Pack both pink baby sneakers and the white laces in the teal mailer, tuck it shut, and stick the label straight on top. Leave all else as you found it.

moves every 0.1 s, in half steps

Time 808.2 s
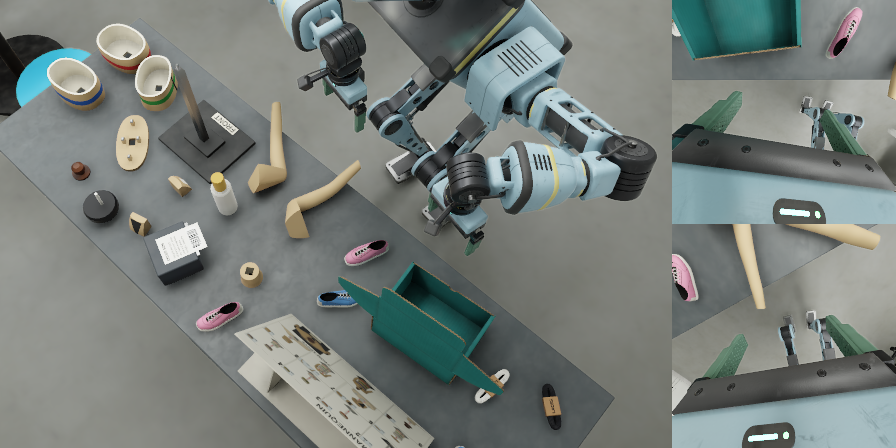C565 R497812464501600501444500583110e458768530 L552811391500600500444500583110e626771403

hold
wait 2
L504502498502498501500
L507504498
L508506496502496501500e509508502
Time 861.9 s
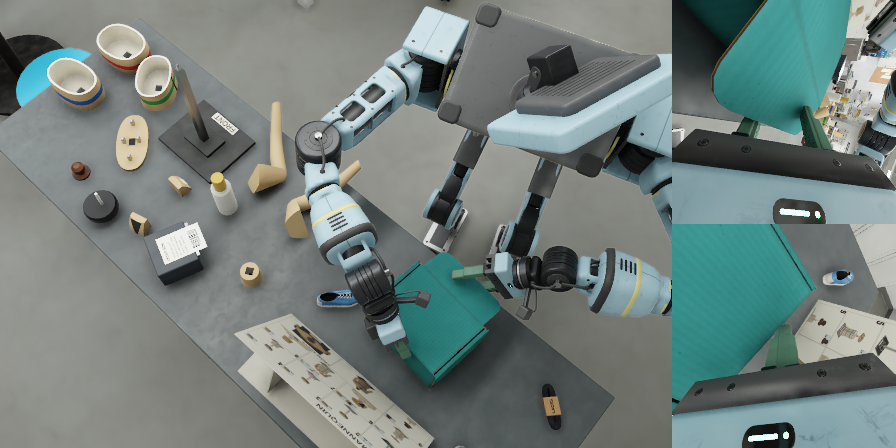C565 R529839332538582457516449416000e483796429 L559843375417554508449418524048e680809353

R502500501501500498500 L501506498500498484524
R494500508501504498500 L509512495507502478500
R483502515501510498500 L519512492517508473500e491454495
R481504518501514498500 L516512493520510472500e487460494
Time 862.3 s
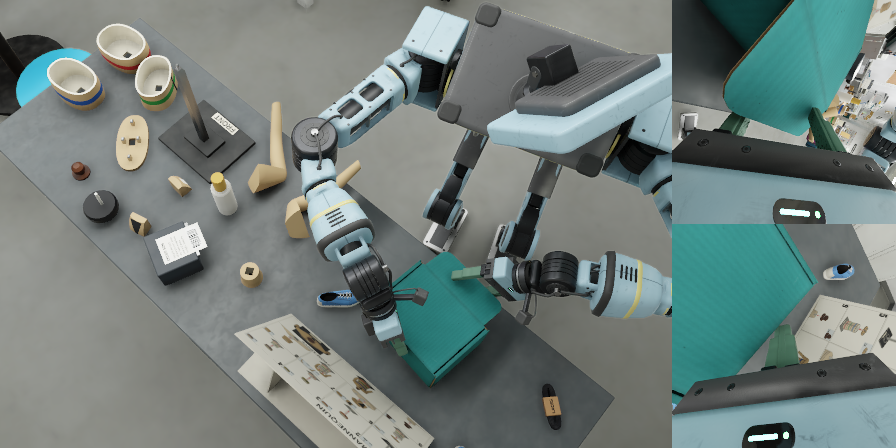C565 R527839334536582456511449415000e481795431 L562844374426565516438424520073e679804352

R485504519501514498500 L508514496521510473500e475480493
R493504512501508498500 L504520495524510473500e468496492
R499500504 L501522496523510475500e468502492
L501528496514506483500
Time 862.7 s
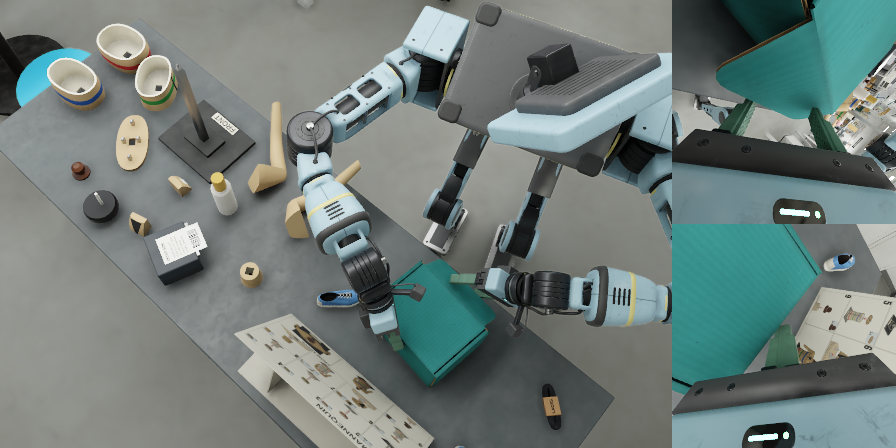C565 R525840336534582454506449414000e479795434 L562846374438571532429431515074e674802351

L500538497
L500544497
L501550496
L497540495
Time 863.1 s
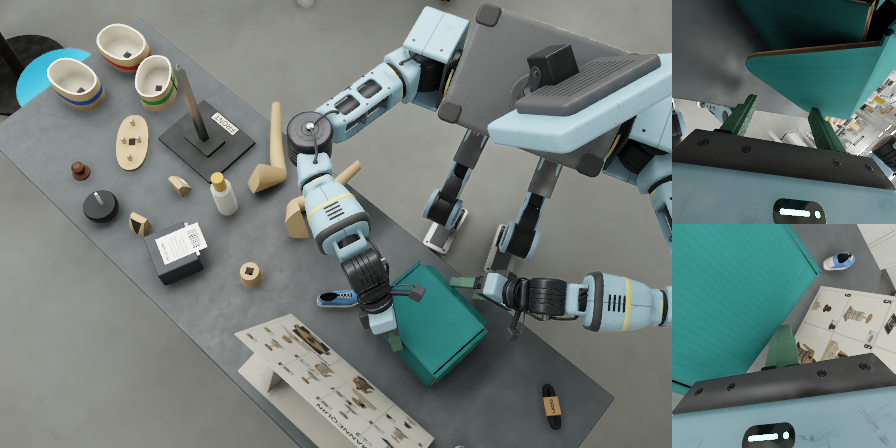C565 R525840336534582454506449414000e479795434 L562851374439572534428432515072e673805351

hold
hold
R507502503503498500500
hold
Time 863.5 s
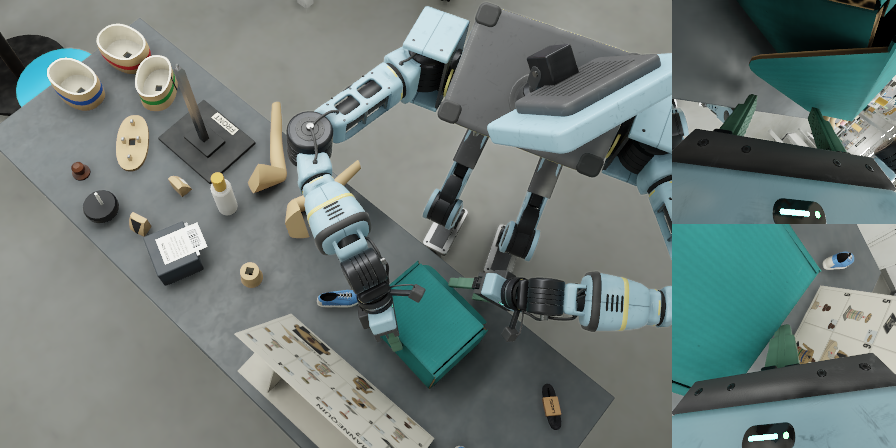C565 R525839336533582454506449414000e479794434 L562852374440573534427433515072e672805351

L496500492
L495484491501496496500
L492466491504496495500
L492450491504498495500
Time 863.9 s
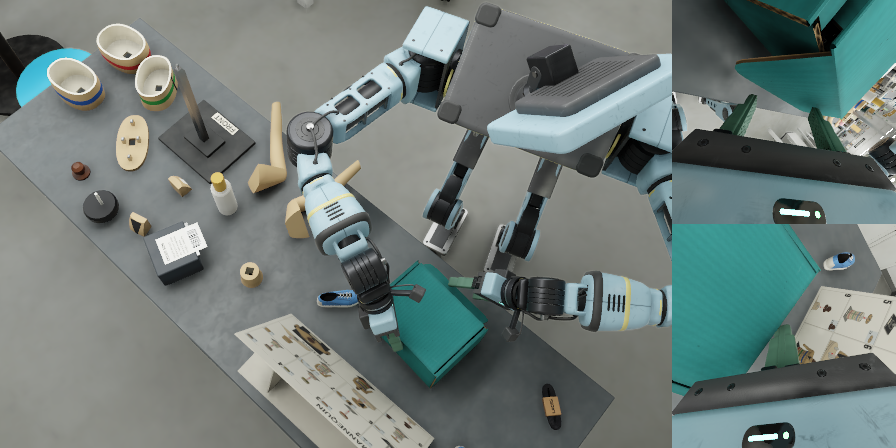C565 R525840336534582454506450414000e479794434 L562847373441573534426434513072e672803351

R505502504 L490438490504498495500e487464497
L486436489505498494500
L481434485505498494500
L475440477505498494500
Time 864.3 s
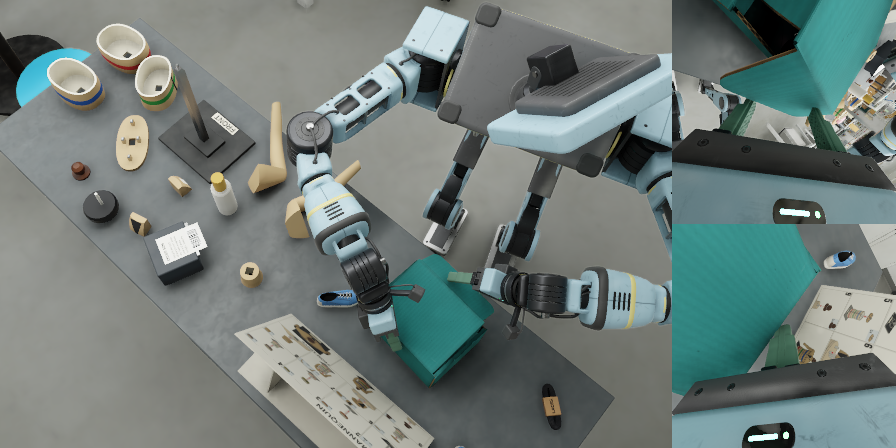C565 R524840336533582454506450414000e479794434 L559833371445575537423437511074e668796350

L471448472504498495500
L470468471501498496500
L470488471
L476500473
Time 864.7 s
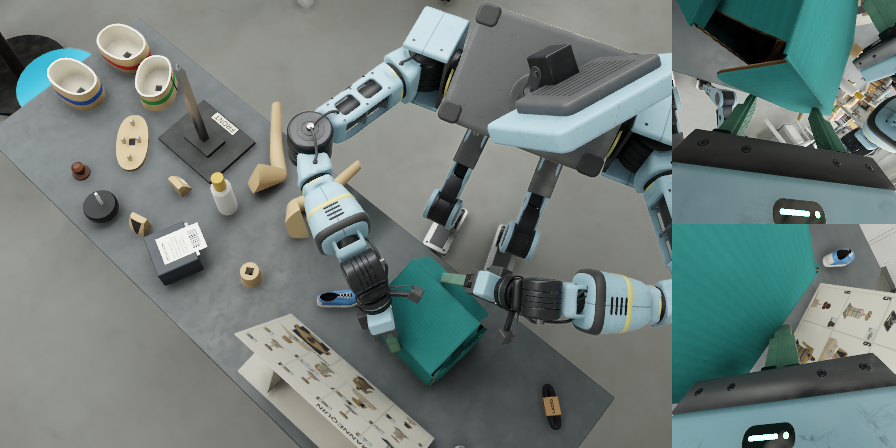C565 R524840336533582454506449414000e479794434 L555825368446574540423438511073e662794349

L482508478497494498503
L490504490
L498500496498498499500
hold
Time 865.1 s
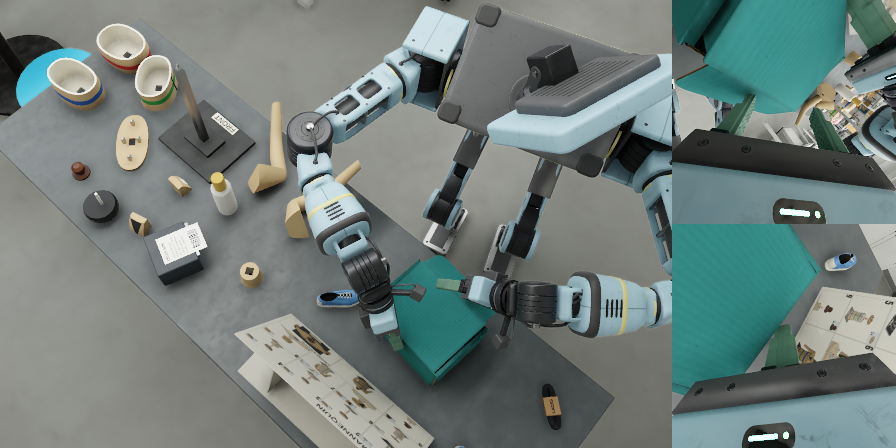C565 R525840337534583455507450414000e479794434 L553826365446575538422439510076e660794349

hold
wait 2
R502500504500502500500 L521498519e522494502
R502500507 L544498538502502501500e547492505
L557498548498502506500
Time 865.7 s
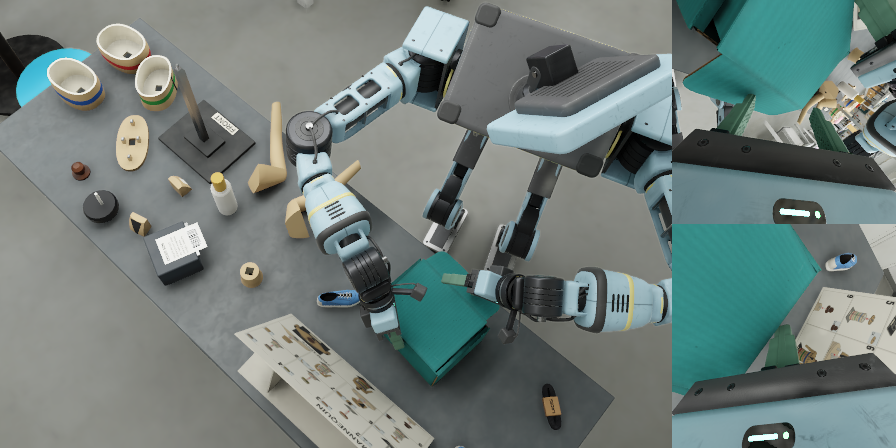C565 R526840337534582455506450414000e479794434 L558826369446575538422439510076e665792350

R499500502 L555506547493500509497
L535544530486500514500
L510584513481500521496
L494598501478500524500e525546504
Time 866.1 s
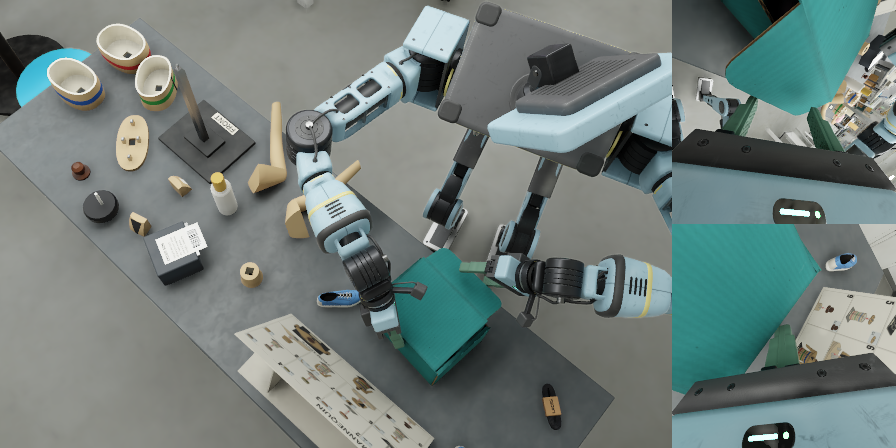C565 R526840338534582455506450414000e478794434 L565835376437572530429431516069e677798352

L487590494477500525487
L476566486476500527500
L468538479476500527490
R500500500 L473514486482500519500
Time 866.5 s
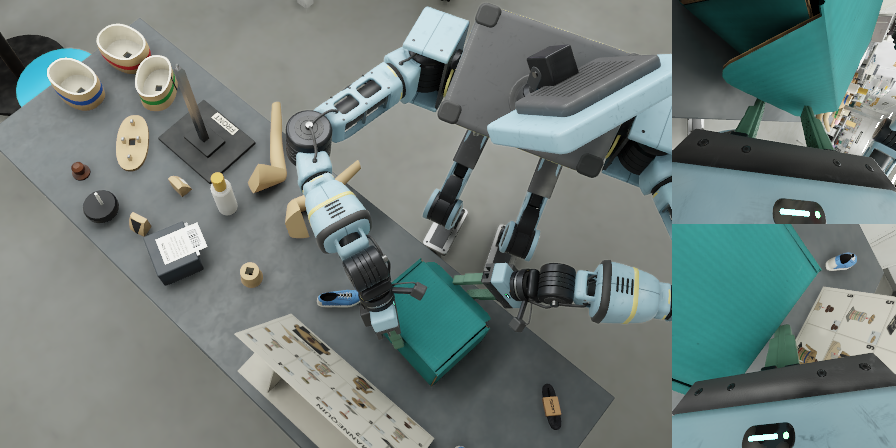C565 R526840337533582454506450414000e478794434 L560848374422560519446421530048e679807352

L482510491489500507500
L488508493494500501500
hold
hold
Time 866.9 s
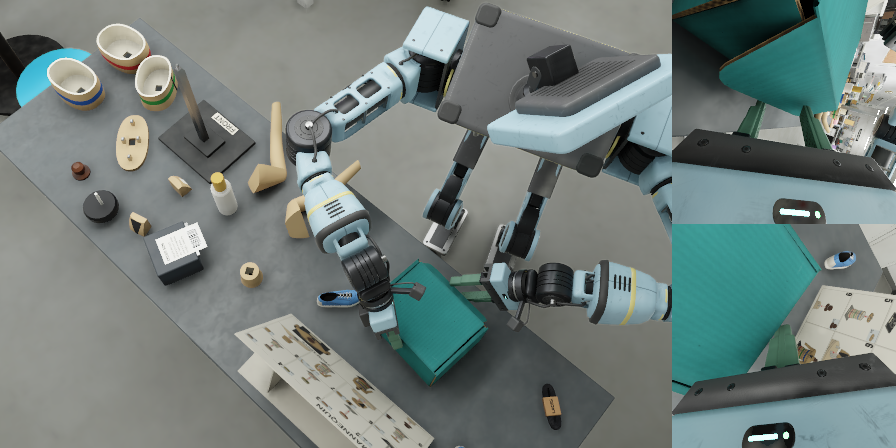C565 R525840337533582454506450414000e478794434 L558848373419557517451420533047e679808352

L494492495496498499494
L491474495494498501493
L489452491496498502500
L489436488e491460495
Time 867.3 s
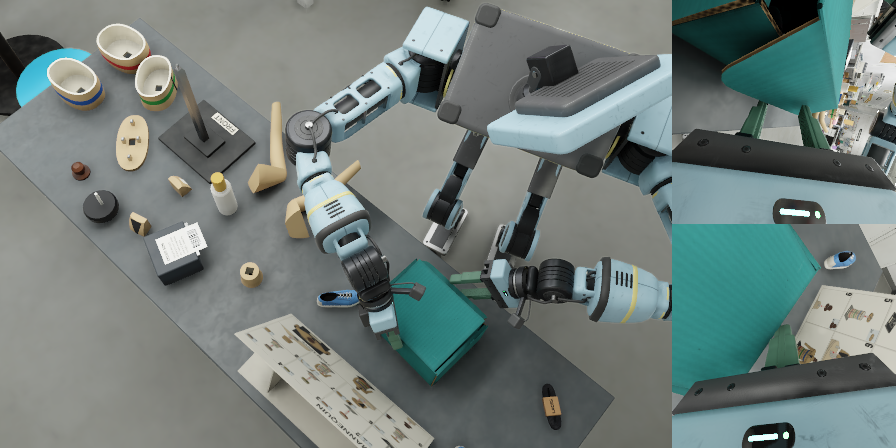C565 R525840337533582454506450414000e478794434 L557843373418555515452419535043e679807352

L486430486501498496500e484450495
L481430482505498491496
L476432476510500488500
L473440473514500483500
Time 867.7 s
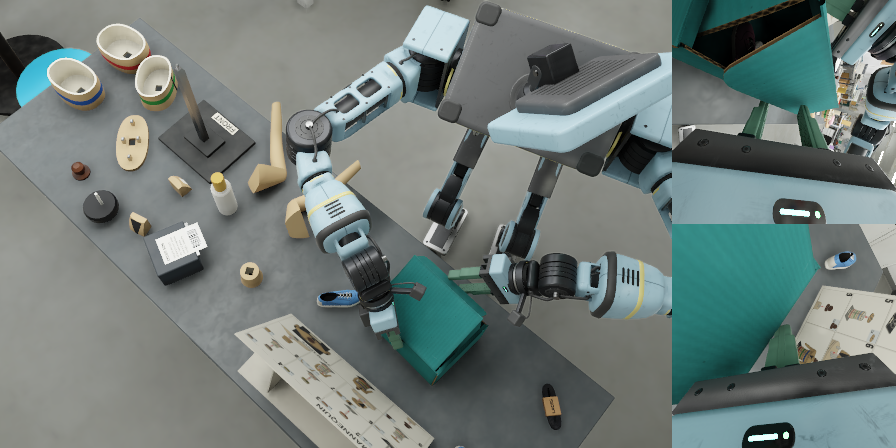C565 R525840337533582454506450414000e478794434 L554829370421559518448421532040e674798351

L473458476519500477500
L477480481522500472512
L488496486524500470500
L502508491524500470533
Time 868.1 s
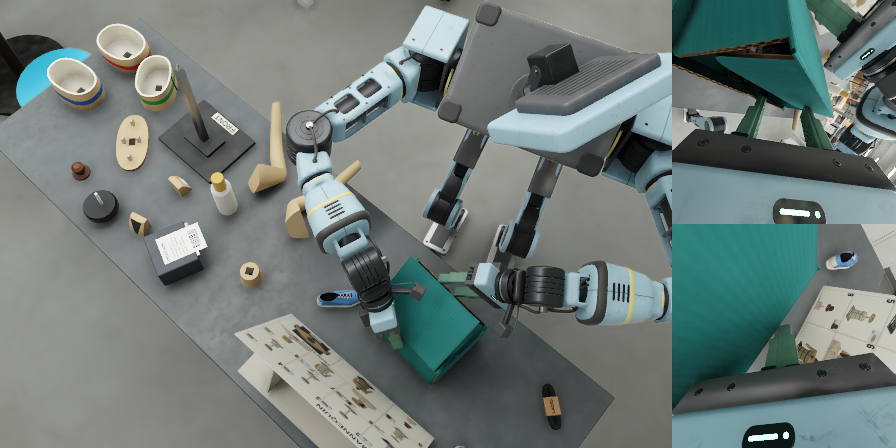C565 R525840337533583455506451413000e479794434 L550824366433569528434428520052e664794350

L512514494522498472500e473488499
L517512498521498473500
L511506499514498483500
L505504497
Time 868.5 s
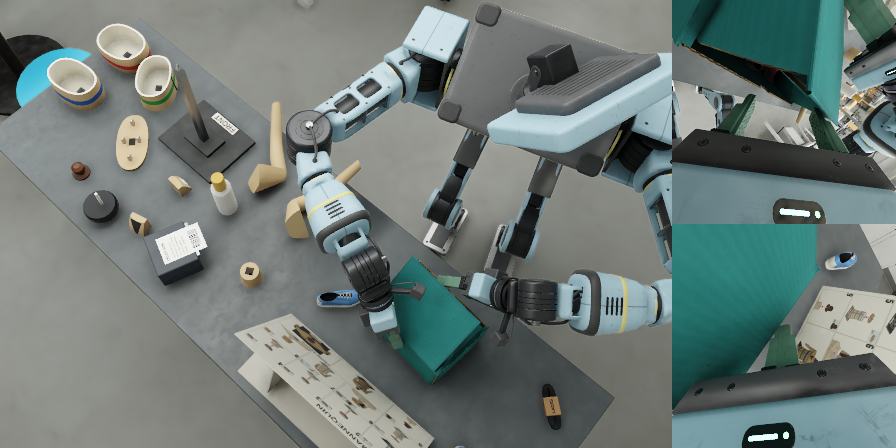C565 R525840337533583454506450414000e479794434 L553826367445574538423437512076e660793349

hold
hold
R502500501494500508500 L508518493501498496519
R502498501486500517500 L513534493
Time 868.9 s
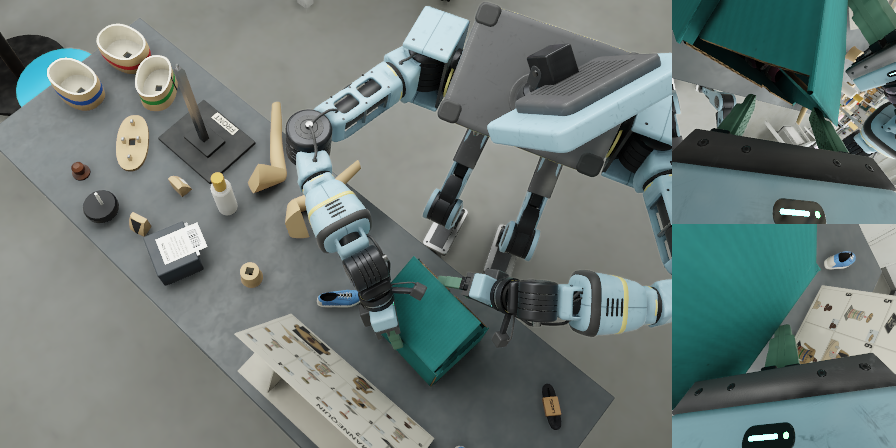C565 R525839337531582452507448415000e478793435 L554827366446575539423438512081e661794349

R504496501480498522500 L511542493497496500500
R506496502477498525500 L502546497493496505500
R506496502476498527500 L502544497492496507500
R510494503476498527500 L503540500492494507500
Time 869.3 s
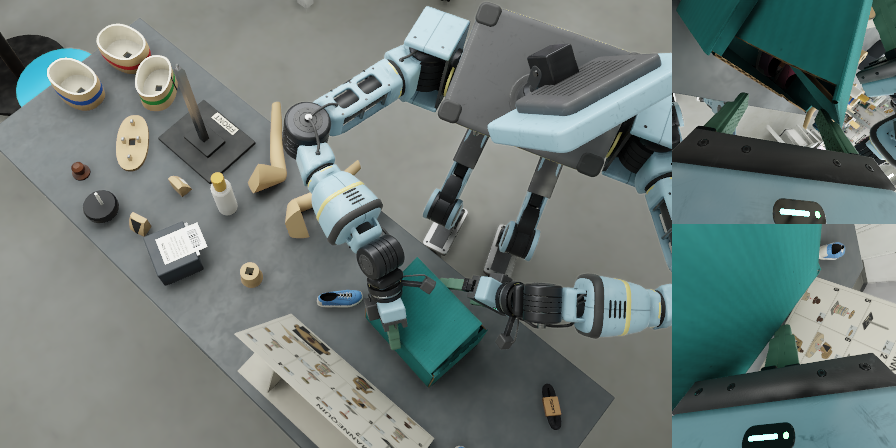C565 R524839336514578439518437424000e477790437 L556835367441573536427433516094e666799350

R510494503475498528500 L507532503
R510496503473498527500e500492503 L517526511500494497500e519496502
R506498502474498526500 L531510525501496496500
R502500501477500525500 L544494538
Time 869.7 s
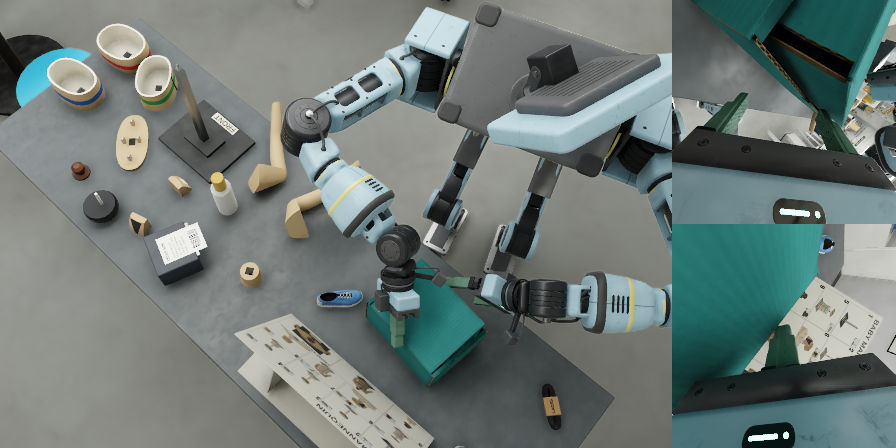C565 R524837337500567426534430437000e477787437 L561841370439572533428432516095e672800350

R500502500483502517500 L533492529
L512496510
hold
hold
